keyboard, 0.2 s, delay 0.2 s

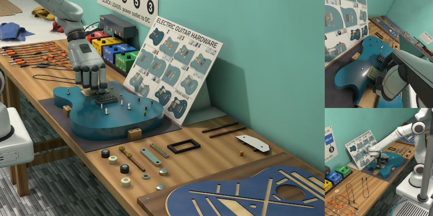R -222 675 1636, 3 100 -1, 52 -3 -85, 9, tips 24 49 146, 25 93 153, 9 64 89, -15 61 79, -31 59 72. Base. Camera 1520, 1 41 91, 100 -2 0

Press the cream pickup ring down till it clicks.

> d1 r18 w1 z8 thumb -1 -6 1 index -1 5 1 middle 0 -2 9 ring 0 -2 11 little 1 -3 6
